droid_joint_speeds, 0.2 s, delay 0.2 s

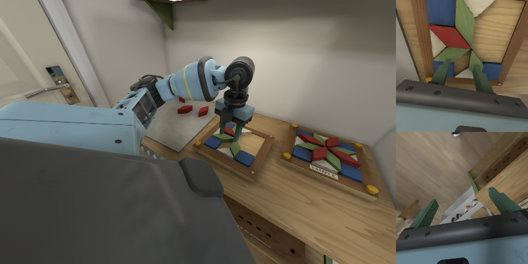R joints 158 35 -86 108 -56 102 -102, 412 -132 1062, 0 0 -100, 0 100 0, 110. L joints 106 75 -55 120 -85 107 67, 422 384 892, 1 0 -100, 39 -92 0, 49. Torso joints 290. Base. Head 68 39. Camera 181 79 1202, 29 72 -63, 93 -37 0

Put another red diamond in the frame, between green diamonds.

[0.00, 0.00, 0.00, 0.00, 0.00, 0.00, 0.00, 0.00, -0.17, 0.50, 0.03, -0.31, 0.01, -0.20, -1.17, 0.55, 0.000, 0.000, 0.000, 0.00, 0.00, 0.00]
